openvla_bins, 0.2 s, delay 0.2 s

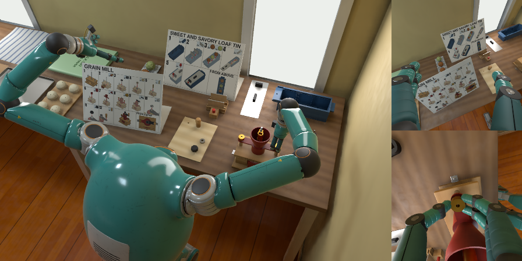R 352 63 1479, 2 64 77, -53 66 -54, 16, tips 0 -17 145, 12 16 146, -12 16 146. L -343 -315 1344, 48 -12 87, 72 62 -31, 126, tips 0 75 145, 12 -74 147, -12 -74 147. Base. Camera 1338, -4 -63 -77

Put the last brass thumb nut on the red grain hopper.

128 128 127 128 129 130 3 128 121 130 128 134 130 128 133 130 128 128 128 128 128 128 255 128 128 128 128 128 128 128 128 128 128 128 128
